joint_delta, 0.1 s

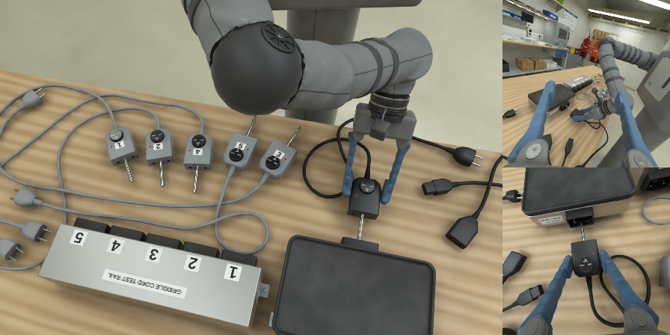R joints 95 -15 -123 116 -158 109 116, 369 71 44, 60 -13 -79, -20 -98 0, 54. L joints -9 35 41 126 -86 104 -71, 345 287 323, 29 -95 -7, -94 -30 13, 124. Camera 686 -97 798, -44 -6 -90, -2 100 -6

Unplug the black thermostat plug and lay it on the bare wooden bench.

R498484504506502516511490
